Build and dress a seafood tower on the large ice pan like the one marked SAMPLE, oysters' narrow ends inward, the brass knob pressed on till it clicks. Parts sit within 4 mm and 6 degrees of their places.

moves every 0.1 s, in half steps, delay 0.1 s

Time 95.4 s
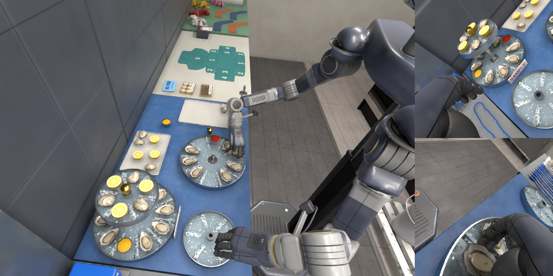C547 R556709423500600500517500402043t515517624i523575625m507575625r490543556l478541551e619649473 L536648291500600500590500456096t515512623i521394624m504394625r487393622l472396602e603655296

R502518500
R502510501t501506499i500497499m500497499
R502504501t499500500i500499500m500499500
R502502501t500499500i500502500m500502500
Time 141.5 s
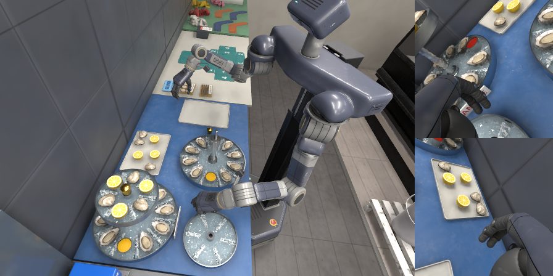C547 R483678495500600500422500438058t515510624i524583625m506583625r490540566l479539560e565665535 L517701341500600500595501469041t515482624i523425625m506425625r490460566l479461560e600689358

L521516415498480500500
L517512438500486500500
L512508462500492500500
L506504481
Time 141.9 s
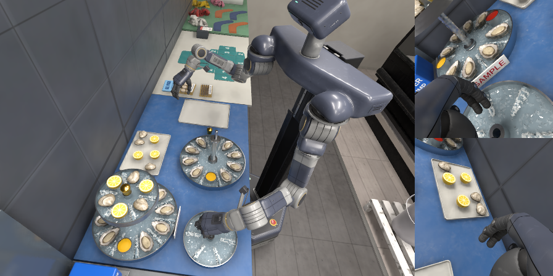C547 R483678495500600500422500438058t515510624i524583625m506583625r490540566l479539560e565665535 L521704325500600500598500481042t515482624i523425625m506425625r490460566l479461560e601689356

L503500495498498500500
hold
hold
hold
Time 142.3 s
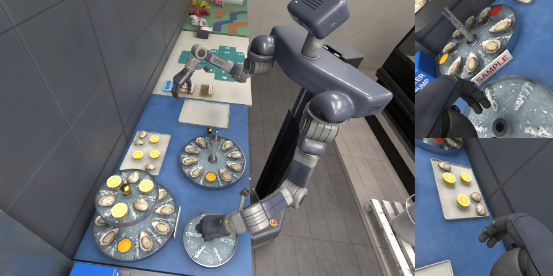C547 R483678495500600500422500438058t515510624i524583625m506583625r490540566l479539560e565665535 L521704323500600500598500482042t515482624i523425625m506425625r490460566l479461560e601689355

hold
L502522500
L502542500
L502544500
L502536500
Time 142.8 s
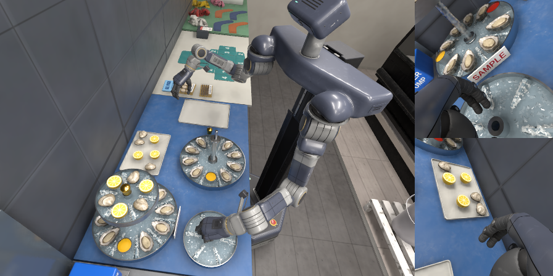C547 R483678495500600500422500438058t515510624i524583625m506583625r490540566l479539560e565665535 L521709323500600500598500482042t515482624i523425625m506425625r490460566l479461560e602689358

L502526500
L502518500t500495500i500504500m500503500
L502510500i500505500m500504500
L502504500t500495500i500505500m500504500
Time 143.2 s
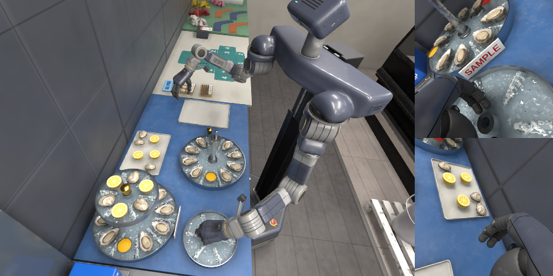C547 R483678495500600500422500438058t515510624i524583625m506583625r490540566l479539560e565665535 L521715323500600500598500482041t515482624i523425625m506425625r490460566l479461560e602690360

Lt500496500i500505500m500504500
L502502498t500496500i500505500m500504500
Lt500496500i500505500m500504500
L502502500t500501500i500505500m500504500
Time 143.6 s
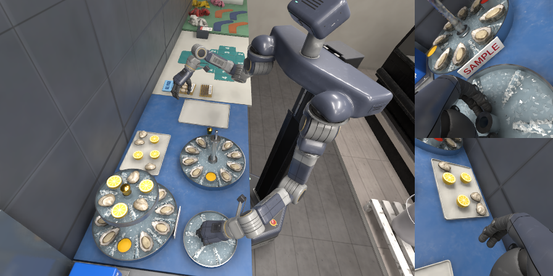C547 R483678495500600500422500438058t515510624i524583625m506583625r490540566l479539560e565665535 L521716323500600500598500482028t515475624i523433625m506431625r490460566l479461560e603690361

Li500505500m500504500
Li500499500m500504501
Lt501494499i500503499m500501500
Lt502482496i499508497m500506497r500500498l500500498
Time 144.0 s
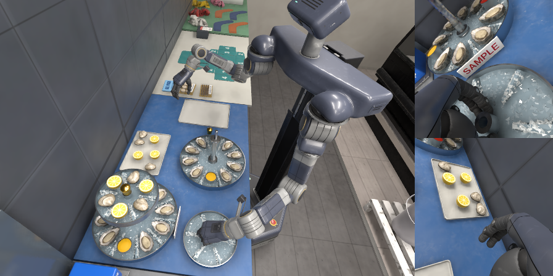C547 R483678495500600500422500438058t515510624i524583625m506583625r490540566l479539560e565665535 L521717324500600500598500482025t515476625i524436626m506435625r490460566l479461560e603690361

Lt502481495i499510497m500507496r500500497l501500497
L502492500t501481494i498510497m500508496r500500497
L500482500t501480494i498511497m500509496r500500497l501500497
L500464500t501479493i498512496m500510495r500500497
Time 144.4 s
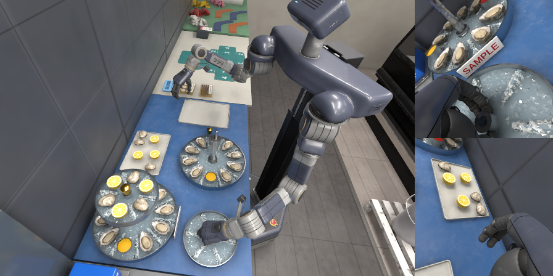C547 R483678495500600500422500438058t515510624i524583625m506583625r490540566l479539560e565665535 L521716324500600500598500482021t515473624i524437625m506436625r490460563l479461557e603690361

L502448502502502500500t502476492i498513496m499512495r500500497l500500498e497492473
L503434513500508500500t503473490i498514495m499513494r500500497l500500498e495490466
L505426526500514500500t504473490l500500498
L505428548500526500500i498514495r500499497l500499498
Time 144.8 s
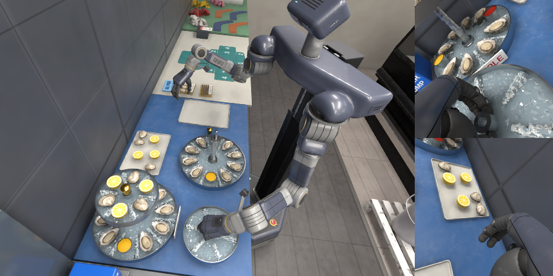C547 R483678495500600500422500438058t515510624i524583625m506583625r490540566l479539560e565665535 L521707325500600500598500480021t514472624i524438625m506436625r490460560l479461554e602689356

L503432564500536500500l500499498
L505436575502542500500
L508438581502546500500r499499499l500499499
L509440587500548500500
